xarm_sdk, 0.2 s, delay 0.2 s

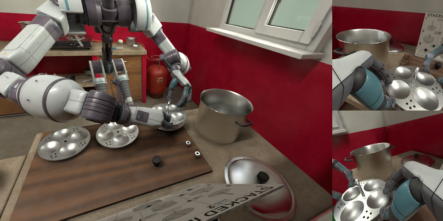R 751 6 81, -40 55 -73, 74 66 9, 31, tips 21 33 153, 33 83 155, 9 84 155. L 650 153 80, 32 -50 -81, -89 -46 -7, 30, tips 21 -33 153, 33 -83 155, 9 -83 154. Base. Camera 1163 -236 480, -68 45 -58, 50 86 8
right.set_servo_cartesian([750.9, 6.1, 81.1, 172.8, -42.4, 136.6])
right.set_gripper_position(219)
right.move_thumb(21.4, 32.5, 153.3)
right.move_index(33.2, 83.3, 154.7)
right.move_middle(9.4, 83.8, 154.8)
left.set_servo_cartesian([649.9, 152.8, 79.7, -175.0, -35.9, -65.8])
left.set_gripper_position(217)
left.move_thumb(21.3, -32.5, 153.4)
left.move_index(33.3, -83.0, 155.0)
left.move_middle(8.9, -83.4, 154.5)
base.move(0.0, 0.0, 0.0)

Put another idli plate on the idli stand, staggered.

right.set_servo_cartesian([757.8, 0.6, 83.1, 173.0, -42.2, 136.0])
right.set_gripper_position(237)
right.move_thumb(32.4, 33.4, 152.4)
right.move_index(33.3, 86.3, 154.7)
right.move_middle(9.5, 88.5, 154.9)
left.set_servo_cartesian([641.1, 162.2, 85.4, -174.8, -36.5, -65.9])
left.set_gripper_position(232)
left.move_thumb(29.0, -33.1, 152.7)
left.move_index(33.3, -87.0, 154.3)
left.move_middle(10.5, -87.0, 154.5)
base.move(-0.1, 0.2, 0.0)
